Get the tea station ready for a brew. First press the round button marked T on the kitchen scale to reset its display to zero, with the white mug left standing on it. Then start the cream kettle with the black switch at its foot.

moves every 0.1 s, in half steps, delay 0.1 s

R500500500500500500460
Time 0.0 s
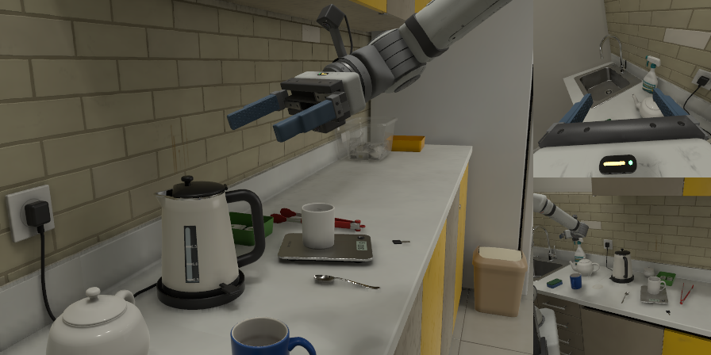C513 R496514398417531454450497587110e607452372

R507504510500502498460
R513510525500508496460
R526518545498514494460
R537526562498518494460
R546534580498522492460
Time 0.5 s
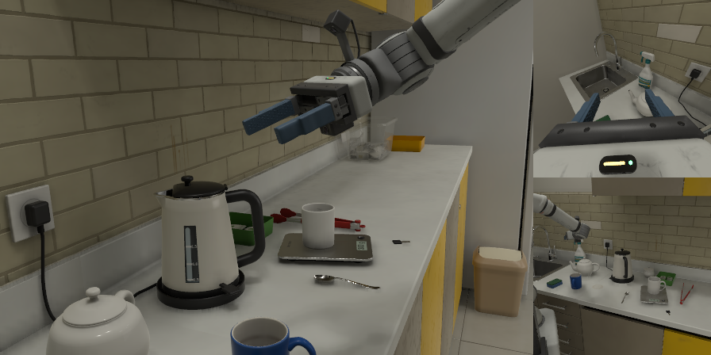C513 R500517404415533459456499590077e608452372

R551538591497526490460
R555540595497528488460
R557542595497528486460
R555544595497528486460
R555544597497528488463
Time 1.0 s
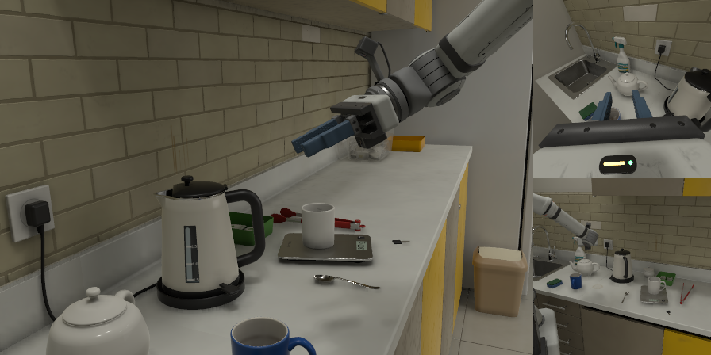C513 R513526427411540478478504597032e608452375

R555546597497528488500
R555546599497528488500
R555544597497528488500
R555546597497530488500
R555546597497530488500
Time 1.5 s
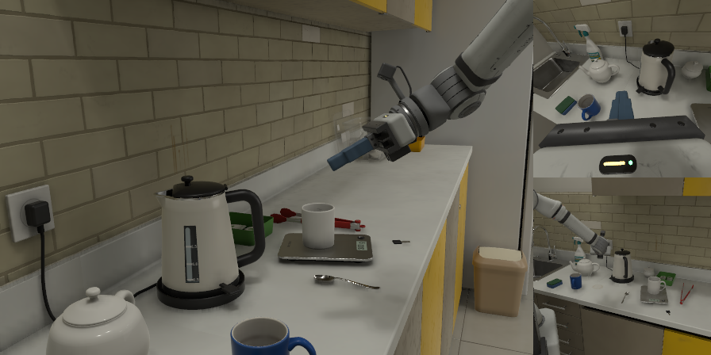C513 R527538452413548498502508600000e607454383

R555546597497528488500
R555548597497528486500
R553548597497528486500
R551548595499528488500
R551550595499528488500
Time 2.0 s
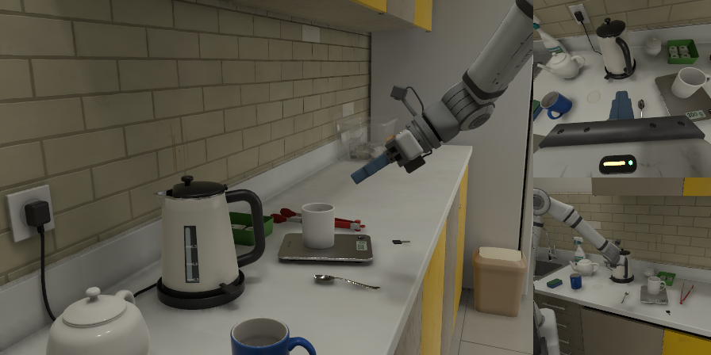C513 R541550477420558517527509596000e607457396

R553552595497530488500
R551552595497530488500
R549552596497530488500
R547554596497528488500
R545558596497528488500
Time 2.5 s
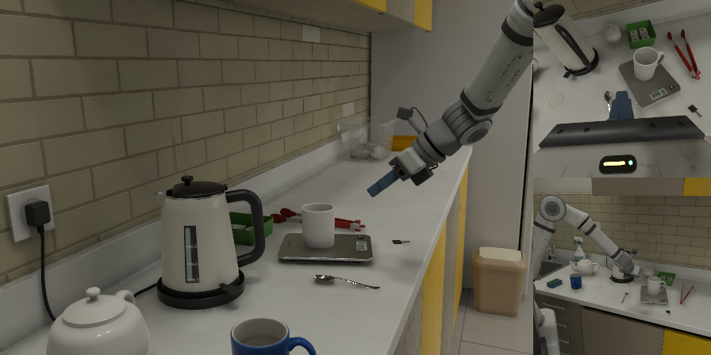C513 R554563501433566534551508586000e607463410

R543560594497528488500
R537564592497528488500
R531568590497528488500
R522568583497528488500
R512562569499524490500
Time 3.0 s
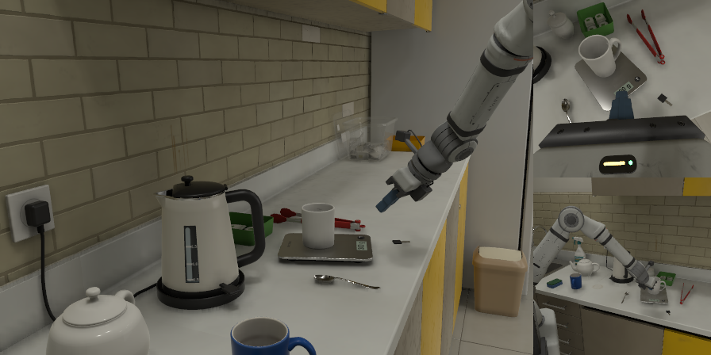C513 R564580524449573546570504571000e605474427

R501552550500518492500
R494540534500514494500
R493526520500510496500
hold
hold
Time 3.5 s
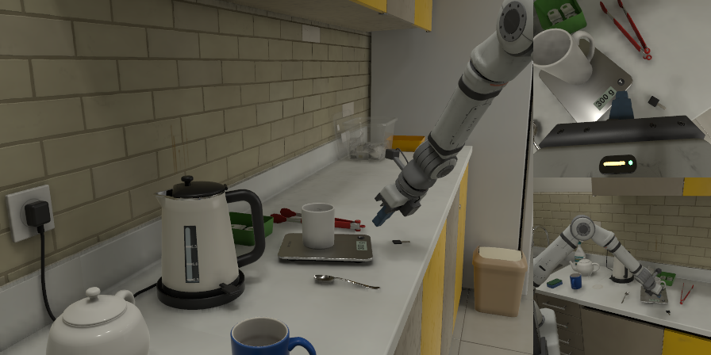C513 R564591535460576551579500561000e601483437

hold
hold
R485508517
R470516534
R460528544
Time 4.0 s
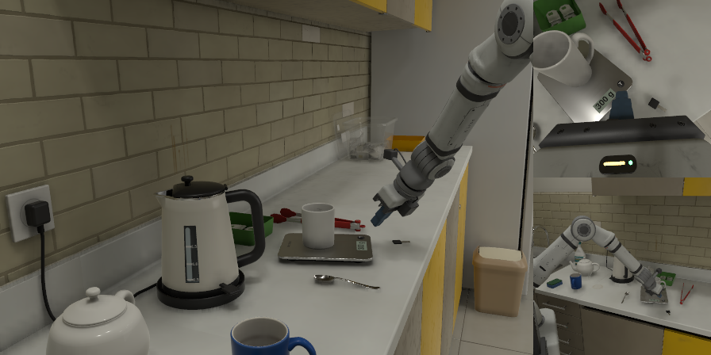C513 R563591536460576551579500561000e601484437

R462532542
R474534531
R483532519
R492530508
R498524502
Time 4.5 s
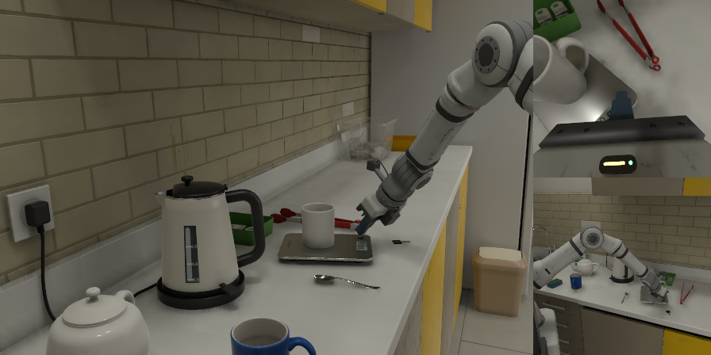C513 R555599544460576551579500561000e596495445

R500514500
R500510500
hold
hold
R502492498
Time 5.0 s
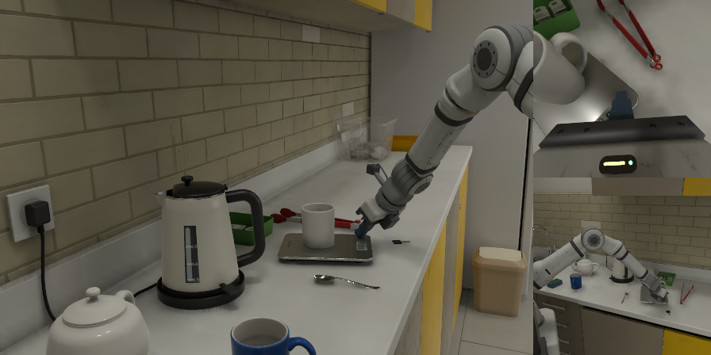C513 R555601545460575552579500561000e596496446

R502476492
R501460472500496498500
R495454446500492498500
R482454423500488500500
R471456409498486500500
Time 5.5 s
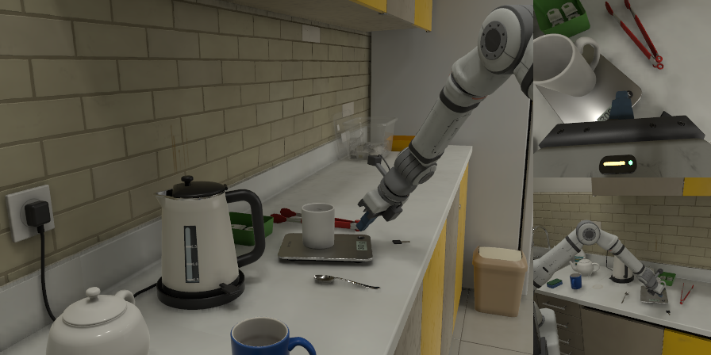C513 R555593537459576550577500564000e597490441

R461462402498486498500
R455468400498486498500
R447474403500484500500
R443478405500484500500
R441482407498484500500
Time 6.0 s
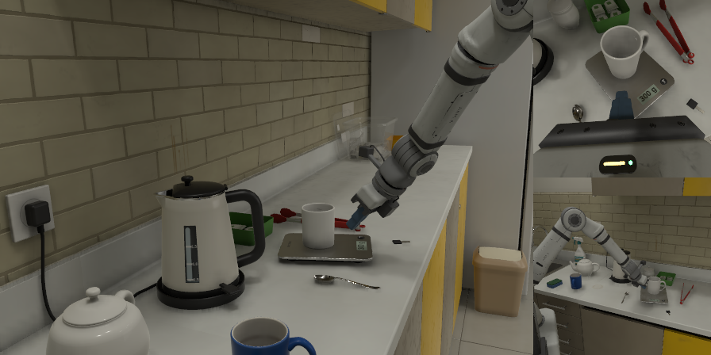C513 R544585513453576544568499573000e594476426

R437484407498486498500
R435488409498486498500
R431492410500486500500
R429494412498484500500
R427496414498484500500
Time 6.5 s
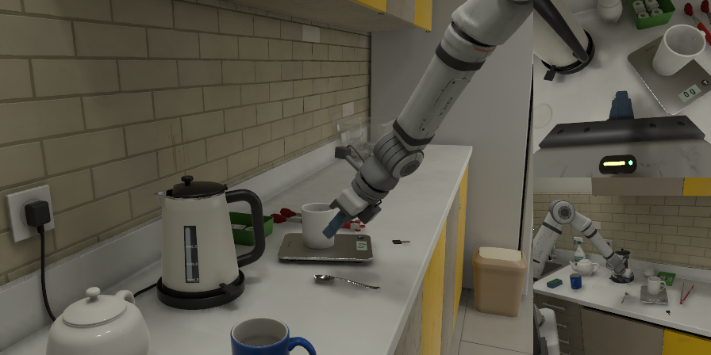C513 R527581490449577538559499581000e589468414

R425500416498486498500
R424504418500486500500
R420508422500486500500
R418510428500484500500
R423514440498486500500
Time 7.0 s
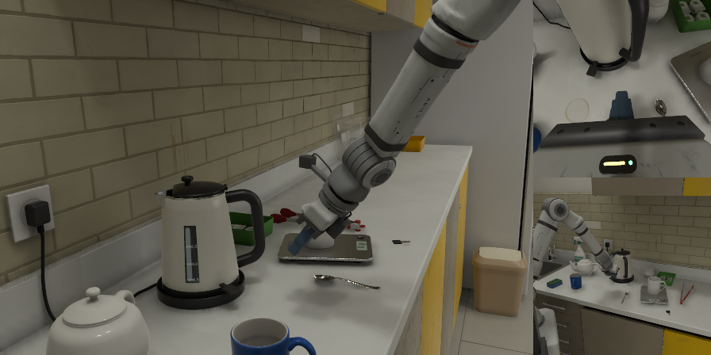C513 R508582469445578531548499588000e582467405

R431516452498488500500
R448516469498492500500
R461512482500494500500
R480506493
R492502496
